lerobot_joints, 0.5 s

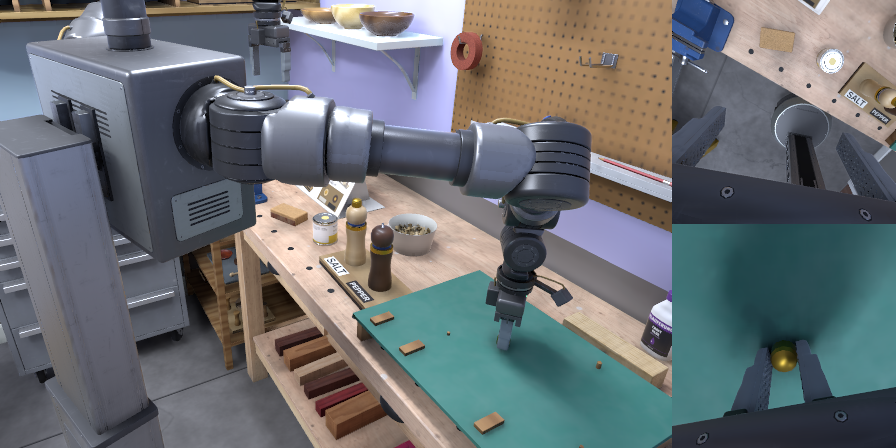R joints 87 55 -124 88 -54 0 13, 483 -478 75, 1 0 -100, -94 -35 -1, 25. L joints 136 26 -130 88 -75 40 144, 555 290 468, 0 0 -100, 0 -100 0, 110. Torso joints 919. Base. Camera -319 -783 725, 65 61 -45, 69 -72 1
{"right_j1.pos": 87.5, "right_j2.pos": 55.1, "right_j3.pos": -123.7, "right_j4.pos": 87.9, "right_j5.pos": -53.9, "right_j6.pos": -0.4, "right_j7.pos": 12.6, "right_grip.pos": 23, "left_j1.pos": 135.5, "left_j2.pos": 25.7, "left_j3.pos": -130.1, "left_j4.pos": 88.4, "left_j5.pos": -74.9, "left_j6.pos": 40.4, "left_j7.pos": 143.6, "left_grip.pos": 100, "t1.pos": 919.0, "forward.pos": 0.0, "left.pos": 0.0, "turn_left.pos": 0.0}

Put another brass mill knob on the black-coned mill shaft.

{"right_j1.pos": 91.1, "right_j2.pos": 55.7, "right_j3.pos": -124.1, "right_j4.pos": 91.1, "right_j5.pos": -56.6, "right_j6.pos": -0.1, "right_j7.pos": 6.8, "right_grip.pos": 0, "left_j1.pos": 135.6, "left_j2.pos": 25.8, "left_j3.pos": -130.1, "left_j4.pos": 88.5, "left_j5.pos": -74.9, "left_j6.pos": 40.4, "left_j7.pos": 143.6, "left_grip.pos": 100, "t1.pos": 919.0, "forward.pos": 0.0, "left.pos": 0.0, "turn_left.pos": 0.0}
